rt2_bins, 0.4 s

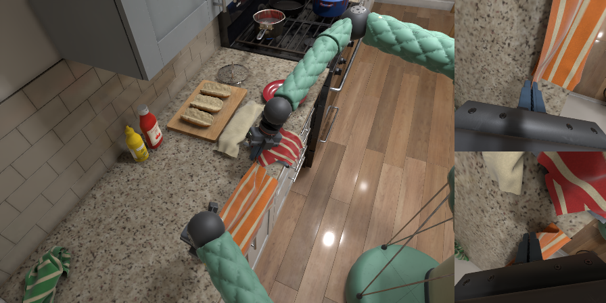R 796 4 531, 31 26 -91, -76 -51 -41, 2. L 850 376 531, 28 -10 -95, -95 14 -29, 2. Base. Camera 594 642 1366, 28 -58 -76, -94 -34 -8

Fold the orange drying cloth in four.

0 159 124 128 137 171 109 255 157 124 127 133 163 129 255 128 128 128
